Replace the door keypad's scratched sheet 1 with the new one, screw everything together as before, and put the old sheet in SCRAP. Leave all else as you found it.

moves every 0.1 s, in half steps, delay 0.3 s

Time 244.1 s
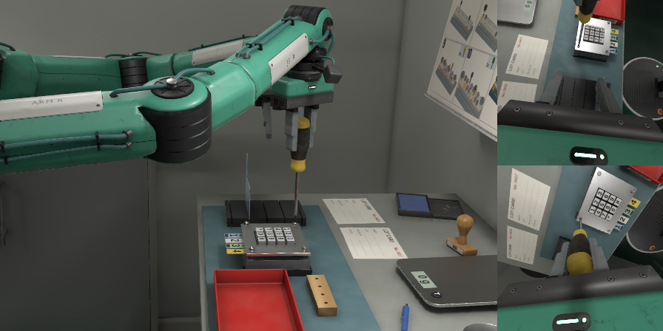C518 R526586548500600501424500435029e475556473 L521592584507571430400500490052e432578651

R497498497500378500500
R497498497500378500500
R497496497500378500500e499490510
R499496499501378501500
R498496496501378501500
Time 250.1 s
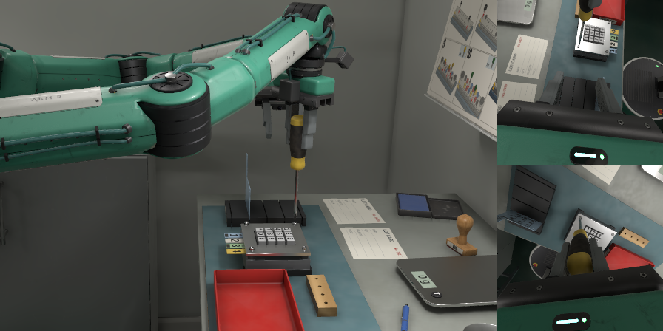C518 R526586548499600499582500442029e475555474 L521592584507571430400500490052e432578651

R497498497500378500500
R497496497500378500500
R497498497501378501500
R497498497501378501500e499496501
R497498497500380500500
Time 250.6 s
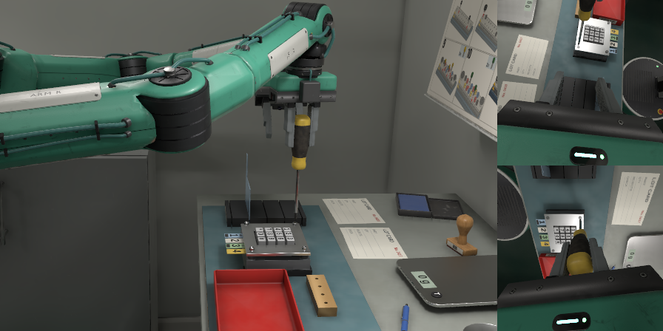C518 R526586548500600498588501547029e475554474 L521592584507571430400500490052e432577651

R499496499500378500500
R499496499501378501500
R497498497501378501500e500496500
R497498497501378501500
R497498497500386500500
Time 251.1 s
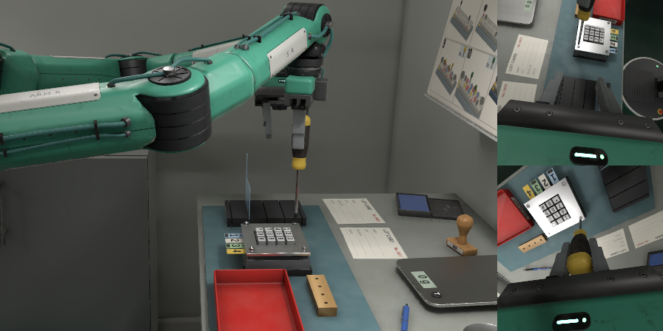C518 R526586548501600499498501600029e475553473 L521592584507571430400500490052e432578651

R497508500500428500500
R499514499500472500500
R497510497
hold
hold
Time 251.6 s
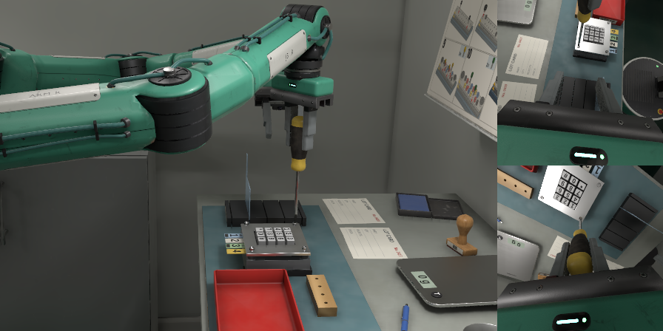C518 R526587548501600500430501571029e475553472 L521592584507571430400500490052e432578651

hold
R498502496500548500500
R498502496500598500500e497500506
R498502496500622500500
R497502497499624499500
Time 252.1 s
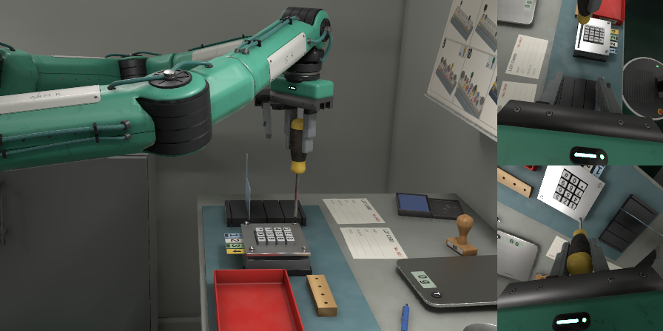C518 R526588548502600500438501579029e475554472 L521592585507571430400500490052e432578651

R497502497499622499500
R497502497499622499500e497504509
R498502496500624500500
R497502497499624499500
R497502497499624499500e499500510
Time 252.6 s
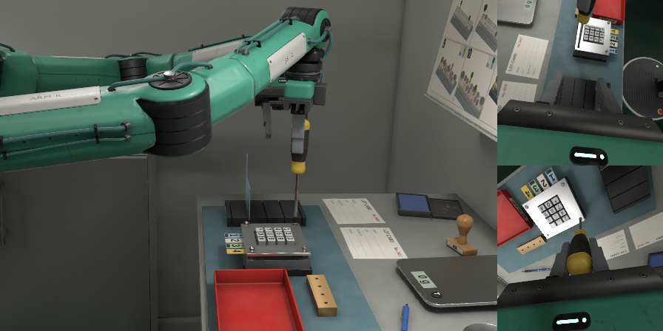C518 R526588548501600499541501591029e475555473 L521592585507571430400500490052e432578651

R497502497499624499500
R497502497500624500500
R499502499500624500500
R499502499499622499500
R499502499499622499500e497506506
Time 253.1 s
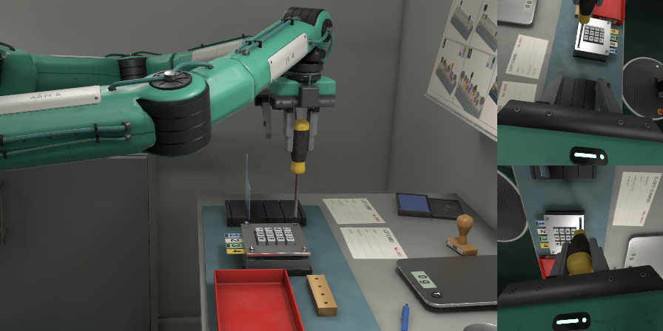C518 R526588548500600499600500504029e475555473 L521592584507571430400500490052e432578651

R497502497500624500500
R497502497500624500500
R497502497499624499500e499502501
R497502497499622499500
R497502497500622500500
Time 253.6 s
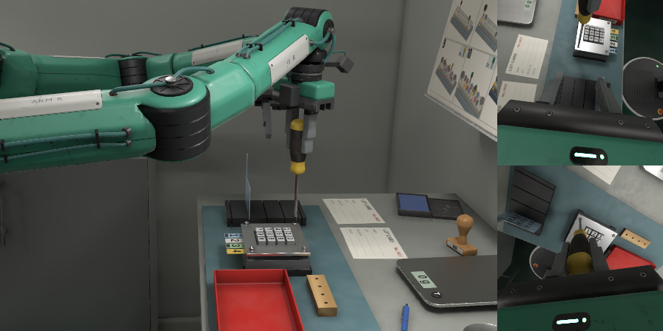C518 R526588548499600500549501413029e475557474 L521592584507571430400500490052e432578651

R499502499500624500500
R499502499499624499500e497506503
R499500499499614499500
R497492497500574500500
R497484497500522500500
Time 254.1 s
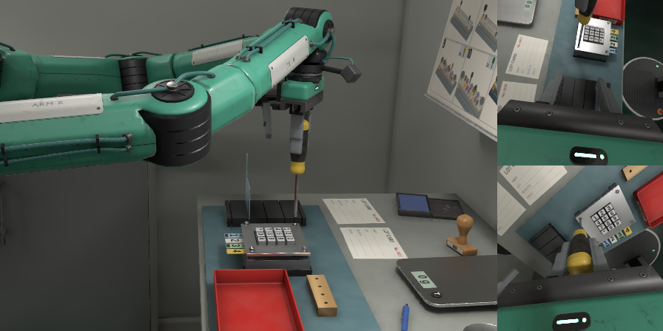C518 R526588548500600501444501417029e475558473 L521592584507571430400500490052e432578651

R497484497501456499500
R496490499501406499500
R497496497500384500500e499490510
R497498497500380503500
R497496497500378503500
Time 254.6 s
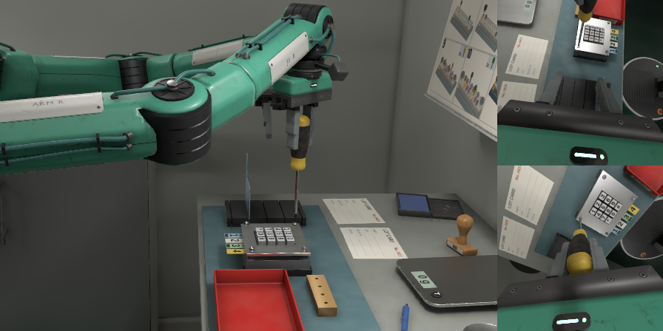C518 R526586548500600501445501417029e475557473 L521592584507571430400500490052e432578651

R497498497501378501500
R497498497500378500500e496492504
R498498496500378500500
R497496497500378500500
R497498497501380501500
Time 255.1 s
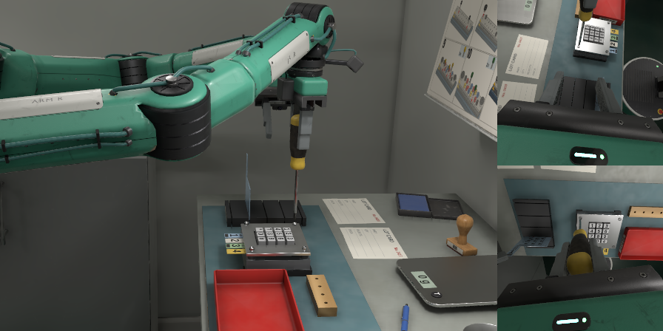C518 R526586548499600500549501413029e475555474 L521592584507571430400500490052e432578651

R497498497501378501500e499496507
R498498496500378500500
R498496496500378500500
R497498497501378501500e500492506
R499498499501378501500
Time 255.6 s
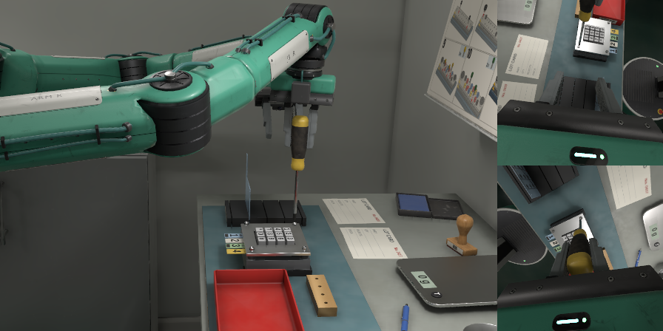C518 R526586548500600499600501504029e475554474 L521592584507571430400500490052e432578651

R499496499500378500500
R499498499500378500500
R496498499501378501500
R497498497501378501500e500498500
R497498497501378501500
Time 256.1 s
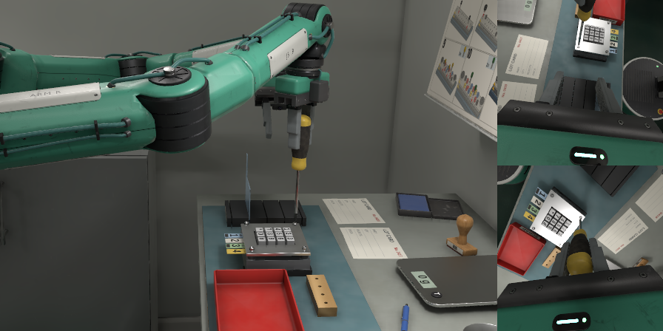C518 R526586548501600498551501586029e475553474 L521592584507571430400500490052e432578651

R499496499501378501500
R499498499501386501500
R497508497500428500500e499502499
R497514497501472499500
R497510497
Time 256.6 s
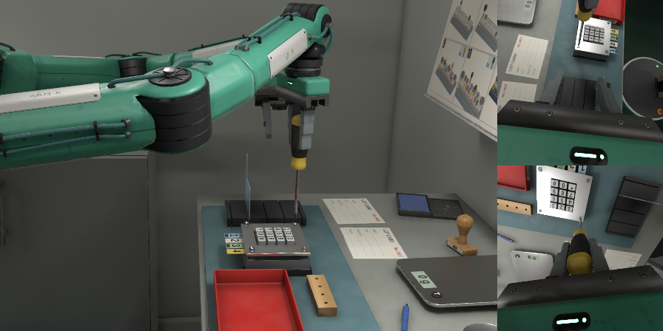C518 R526586548501600500439501579029e475554473 L521592584507571430400500490052e432578651

R497502497500500500500
hold
L499498499
R497502497500508500500
R497502497500550500500
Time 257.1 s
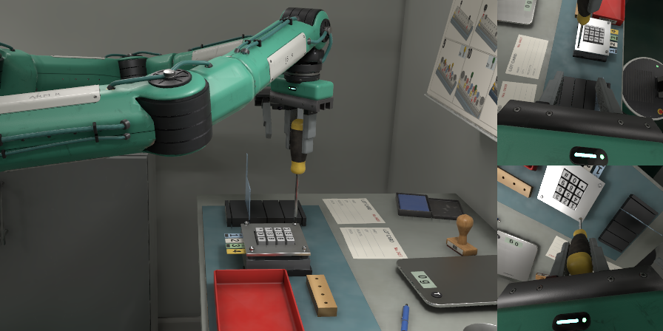C518 R526588548502600500429501571029e475554472 L521592584507571430400500490052e432578651

R498502496500594500500
R498502496500618500500
R497502497500622500500e499502510
R497502497499624499500
R497502497499624499500
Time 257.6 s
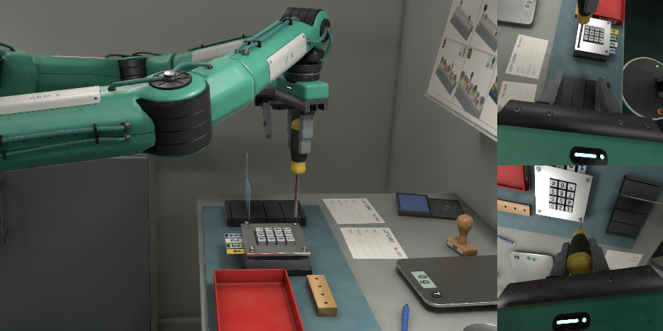C518 R526588548502600500466501594029e475554472 L521592584507571430400500490052e432578651

R497502497500624500500e499502510
R498502496500624500500
R497502497500624500500
R497502497499624499500
R499502499499624499500
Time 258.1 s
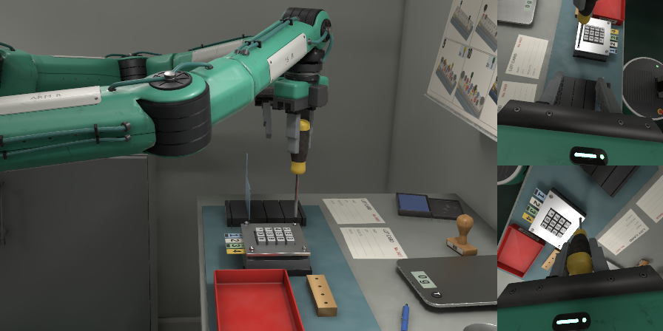C518 R526588548500600499576500565029e475555473 L521592584507571430400500490052e432578651

R499502499500624500500e499502510
R497502497500624500500
R497502497499622499500
R497502497499624499500
R497502497500624500500e500506503
